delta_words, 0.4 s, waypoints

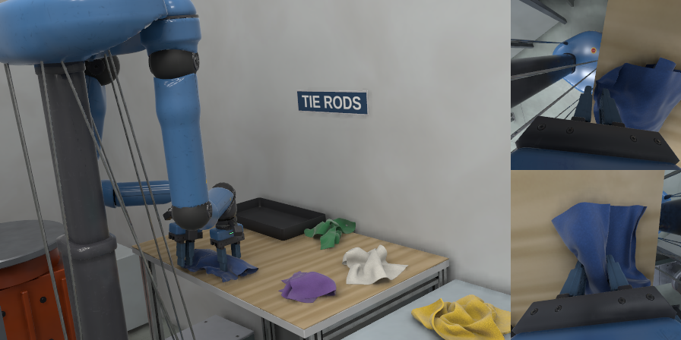R -140 670 1720, 0 100 0, -80 0 -61, 39. L -282 656 1746, -13 99 -10, 79 17 59, 18. Base. Camera 1544, -2 22 98, 100 9 0

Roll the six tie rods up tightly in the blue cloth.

R down 1 tipaway 0 close 5 L right 9 up 37 away 13 tipaway 2 tipright 3 open 21 B500500500
